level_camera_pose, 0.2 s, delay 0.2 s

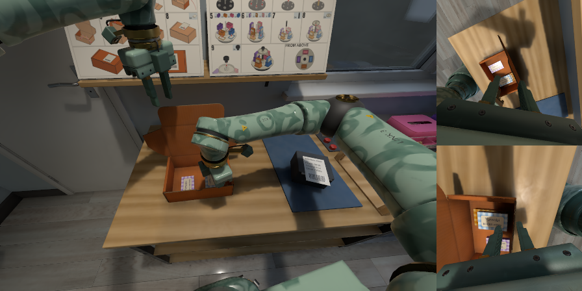R -1 414 250, 5 99 10, 39 7 -92, 30. L -153 194 369, -1 100 3, 51 -2 86, 37. Base. Head -14 46. Camera 531, 0 72 70, 100 0 0
R500603312505599510539507408030 L462548342499600503551498586037 B500500500 E500500

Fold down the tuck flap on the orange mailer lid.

R501604310500600500512500401030 L469550351499600500554500584037
